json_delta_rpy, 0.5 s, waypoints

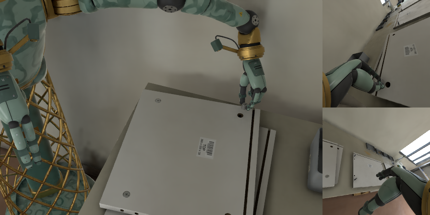R 401 18 280, 0 0 -100, 100 0 0, 81, tips 13 -10 103, 18 89 104, 3 90 105. L 345 530 77, 2 -17 -99, -100 -5 -1, 3, tips 13 -29 105, 13 -51 106, 5 -38 54. Camera 832 38 754, -61 32 -73, 44 90 2

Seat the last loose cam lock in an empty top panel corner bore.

{"right": {"position": {"x": 0.0, "y": -0.1, "z": 0.0}}, "left": {"position": {"x": -0.8, "y": -3.1, "z": -4.2}, "grip": 0.00, "thumb": {"thumb_x": 0.8, "thumb_y": -8.1, "thumb_z": -2.2}, "index": {"index_x": 1.0, "index_y": 8.1, "index_z": -2.3}, "middle": {"middle_x": 0.0, "middle_y": 0.0, "middle_z": -0.2}}}
